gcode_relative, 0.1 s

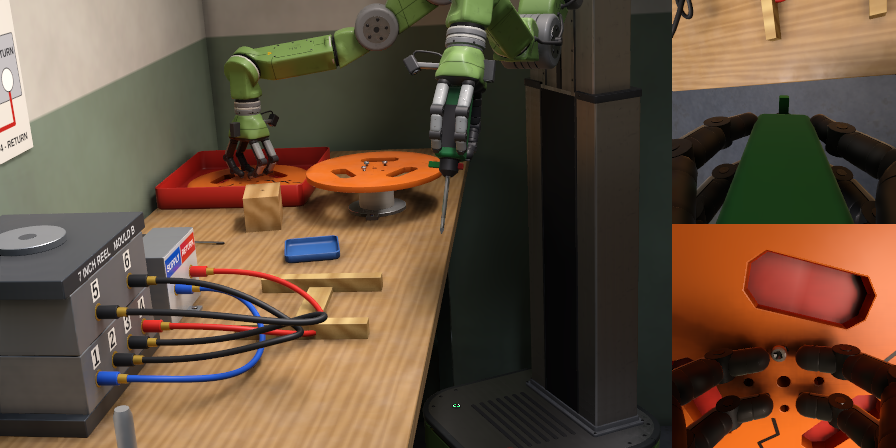R 521 -368 20, 5 3 -100, -49 87 0, 16, tips 18 -16 131, 18 16 130, -18 16 131, -18 -16 130. L 443 523 251, 31 28 -91, -56 -71 -42, 35, tips 18 25 146, 18 -26 146, -18 -25 146, -18 24 146. Base. Camera 1111 1886 617, -31 -90 -30, -93 35 -7

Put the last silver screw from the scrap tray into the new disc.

T1 G91 G1 X0.0 Y0.0 Z0.0 A0.0 B0.0 C0.0 S9.2
T1 M100 (thumb) 0.0 2.9 -0.1
T1 M100 (index) 0.0 -2.6 0.0
T1 M100 (middle) 0.0 -2.7 -0.1
T1 M100 (ring) 0.0 2.6 -0.1
T2 G91 G1 X0.0 Y0.0 Z0.0 A0.0 B0.0 C0.0 S20.1
